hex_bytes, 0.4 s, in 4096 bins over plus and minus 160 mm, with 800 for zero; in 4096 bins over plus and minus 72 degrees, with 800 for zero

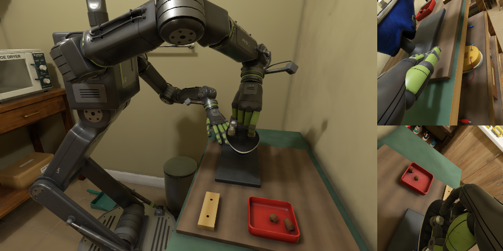R 172 242 531, 0 100 0, -34 0 -94, 12, tips 18 28 107, 18 64 108, 6 44 65, -10 42 57, -22 41 52. L 106 404 805, 4 99 -15, -26 16 95, 29, tips 56 -104 74, 26 -141 101, 4 -154 101, -18 -145 97, -40 -123 85. Base. Camera 400, -1 38 93, 100 2 0

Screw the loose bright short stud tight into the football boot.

80F8157E580980426BDCC7F980A7F37FA80E8008007FC85E8027F684E8037F384C800800800800800800DC9800800800800800800800800800800800800800800800800800800
